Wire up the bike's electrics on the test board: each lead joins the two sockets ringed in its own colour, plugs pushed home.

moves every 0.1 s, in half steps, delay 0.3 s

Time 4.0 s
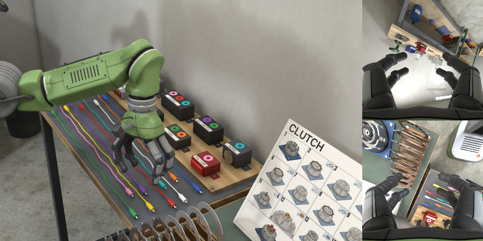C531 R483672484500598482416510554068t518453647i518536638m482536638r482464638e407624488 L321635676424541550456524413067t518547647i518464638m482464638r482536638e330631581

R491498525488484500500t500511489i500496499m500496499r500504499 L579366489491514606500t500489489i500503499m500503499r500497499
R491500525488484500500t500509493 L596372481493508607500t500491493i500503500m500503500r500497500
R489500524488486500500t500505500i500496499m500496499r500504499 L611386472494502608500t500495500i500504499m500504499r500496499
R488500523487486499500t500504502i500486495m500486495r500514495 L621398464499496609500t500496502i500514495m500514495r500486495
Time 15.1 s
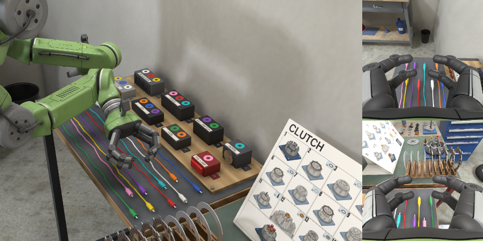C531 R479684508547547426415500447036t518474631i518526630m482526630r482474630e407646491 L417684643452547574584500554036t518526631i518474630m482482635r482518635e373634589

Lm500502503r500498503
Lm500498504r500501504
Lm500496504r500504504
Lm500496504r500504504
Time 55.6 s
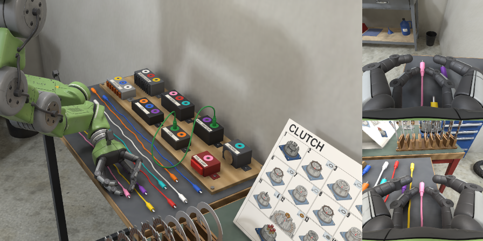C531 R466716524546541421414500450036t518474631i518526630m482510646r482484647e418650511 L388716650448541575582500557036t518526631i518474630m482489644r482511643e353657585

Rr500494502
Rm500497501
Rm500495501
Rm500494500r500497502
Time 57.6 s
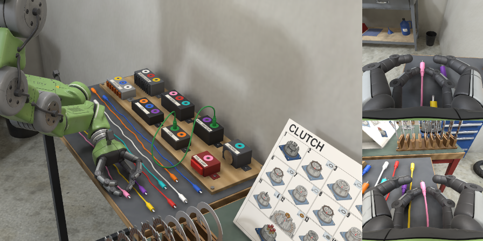C531 R466716524546541421414500450036t518474631i518526630m482513646r482491644e418650511 L388716650448541575582500557036t518526631i518474630m482489644r482511643e353657585

hold
hold
Rm500483492
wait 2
R500500500 L501498498
R500492500504500500500 L501490498498500499500
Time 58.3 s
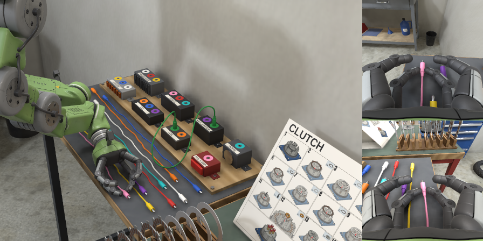C531 R466716524546541421414500450036t518474631i518526630m482513646r482492643e418650511 L388716650448541575582500557036t518526631i518474630m482489644r482511643e353657585

R501478503506500502500 L504478498495500497500
R502462511513500506500 L511460498489500491500
R507450519518500509500 L518450497482500487500
R509452520519500512500 L523454498481500488500
R508464517515500510500 L521464501485500490500
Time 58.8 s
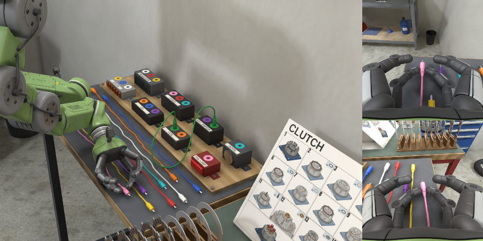C531 R466713524545544422414500450036t518474631i518526630m482513646r482492643e417649509 L389713650449544574582500557036t518526631i518474630m482489644r482511643e352657585

R505482510508500505500 L513480501492498495500
R502494504
L500500500500500500500
hold
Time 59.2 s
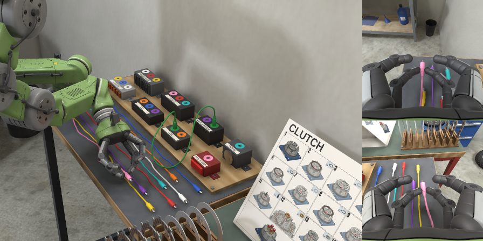C531 R468704529542557429414500450036t518474631i518526630m482513646r482492643e416644505 L393704649454557568582500557036t518526631i518474630m482489644r482511643e351653584

hold
hold
hold
hold
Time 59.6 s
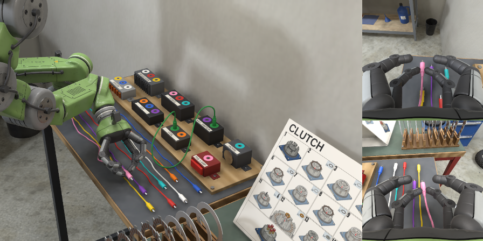C531 R468704529541557429414500450036t518474631i518526630m482513646r482492643e416644505 L394704650453557567582500557036t518526631i518474630m482489644r482511643e351653584

L498500499
hold
hold
hold
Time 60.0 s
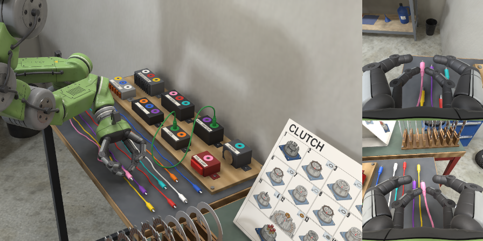C531 R468704529541557429414500450036t518474631i518526630m482513646r482492643e416644505 L394704649453557567582500557036t518526631i518474630m482489644r482511643e351653584

R506494502504502500500 L509492496498498496500
R515486502511506502500 L521482492495496492500
R526476504519512503500 L541466488491490485500
R536468506528516504500 L560454484486484474500
R545464507537520505500 L578446478481480467500
R551464509542524505500 L589442476479478463500
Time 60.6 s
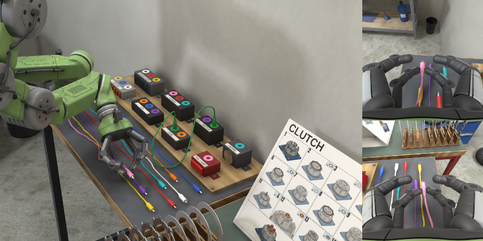C531 R470703529539560430413501452036t518474631i518526630m482513646r482492643e416643505 L396703649454560566581499558036t518526631i518474630m482489644r482511643e352652584

R556464509543526506500e511504512 L597444474477476462500
R556466512543524506500e518508516 L601448472475476461500
R555468511543524506500 L602454470475476461500
R555470511543524506500 L602460470475476461500
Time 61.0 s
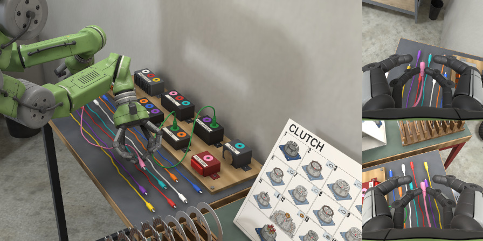C531 R479696531527578444406508467036t518474631i518526630m482513646r482492643e416641505 L412692644462577551571489570036t518526631i518474630m482489644r482511643e363648588

R556474512543524506500e537498516 L602468470476476459500
R558476513543524506500e542500512 L605472472476476459500
R558478513542524505500 L603482483477476462500
R557480515543526506500 L602492496478476460500
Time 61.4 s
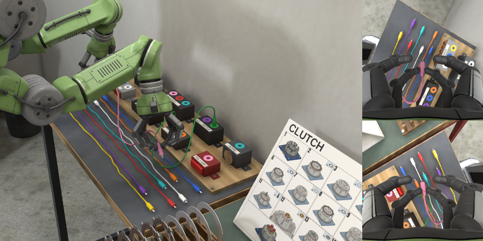C531 R491690535513594469401510489036t518474631i518526630m482513646r482492643e421641509 L436683637480593530553485583036t518526631i518474630m482489644r482511643e377639593

R558488518544526505500 L601506512478478460500
R558494518544524505500 L601514524478478460500
R555504518543524506500 L599522530480478461500
R550514518539524506500 L591528532482480465500
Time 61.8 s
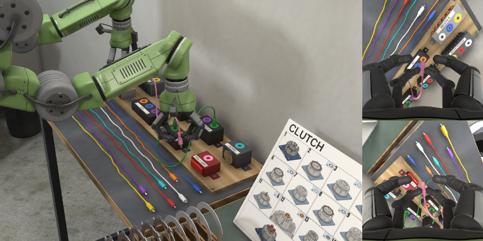C531 R504686539504600500401504511036t518474631i518526630m482513646r482492643e431639511 L459679633504599512532487594036t518526631i518474630m482489644r482511643e387636598

R540530516533520504500 L573536527486484470500
R529542511525514502500 L554546520489488476500
R515550507514508500500 L530552512494492484500
R502552504506504499500 L510554506
